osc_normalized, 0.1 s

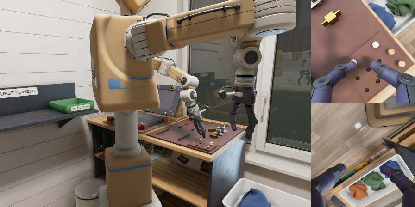R 323 -332 1091, 0 0 -100, 17 99 0, 61, tips 0 -39 146, 0 38 147. L 437 77 928, 37 -4 -93, -11 -99 0, 22, tips 0 20 146, 0 -19 147. Base. Camera -159 -851 1310, 33 93 -19, 94 -33 0

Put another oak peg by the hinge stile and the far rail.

[0.000, 0.000, 0.000, 0.000, 0.000, 0.000, 0.04, 0.000, 0.000, 0.000, 0.000, 0.000, 0.000, 0.023, -0.104, -0.015, 0.000, -0.001, -0.055, 0.65, 0.000, 0.000, 0.000, 0.000, 0.000, 0.000, 0.000, 0.000, 0.000]
